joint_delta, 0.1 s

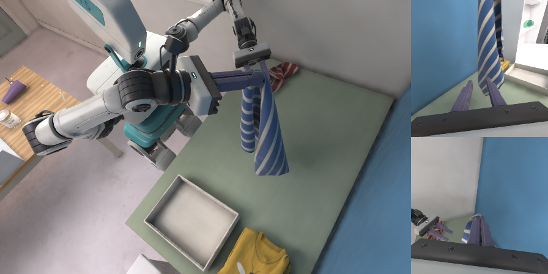R joints 147 25 -119 69 -18 46 -26, 570 6 585, 49 77 -41, 84 -54 0, 2. L joints 84 85 -72 131 91 -32 -172, 489 184 304, 68 -63 -37, -68 -73 0, 40. Torso joints 301. Base. Camera 770 -321 1004, -43 30 -85, 80 57 -20

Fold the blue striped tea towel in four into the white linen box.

R500500500500500499501498 B500500500
